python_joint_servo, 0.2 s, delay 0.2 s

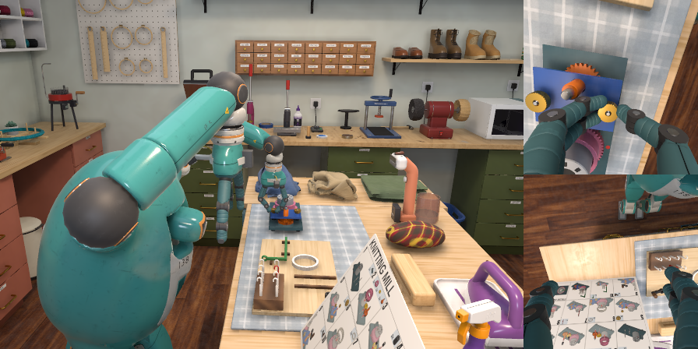R joints 119 88 -59 117 130 -112 -23, 307 -257 1218, 0 0 -100, 0 100 0, 126, tips 0 -75 146, 12 74 147, -12 74 147. L joints 46 109 -42 118 -77 74 -143, 349 435 956, 1 -1 -100, -99 -16 -1, 13, tips 0 15 144, 12 -12 145, -12 -18 146. Torso joints 468. Base. Camera 435 -989 1540, -9 95 -30, 100 9 1
right.servo_j([2.069, 1.539, -1.023, 2.045, 2.271, -1.956, -0.406])
right.gripper.move(0.126)
right.move_thumb(0.000, -0.075, 0.146)
right.move_index(0.012, 0.074, 0.147)
right.move_middle(-0.012, 0.074, 0.147)
left.servo_j([0.810, 1.899, -0.738, 2.061, -1.346, 1.287, -2.493])
left.gripper.move(0.013)
left.move_thumb(0.000, 0.015, 0.144)
left.move_index(0.012, -0.012, 0.145)
left.move_middle(-0.012, -0.018, 0.146)
torso.move(0.468)
base.move(0.000, 0.000, 0.000)

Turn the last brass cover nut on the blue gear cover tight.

right.servo_j([2.069, 1.538, -1.023, 2.045, 2.271, -1.955, -0.404])
left.servo_j([0.817, 1.885, -0.728, 2.044, -1.349, 1.322, -2.284])
left.gripper.move(0.016)
left.move_thumb(0.000, 0.018, 0.144)
left.move_index(0.012, -0.015, 0.145)
left.move_middle(-0.012, -0.020, 0.146)
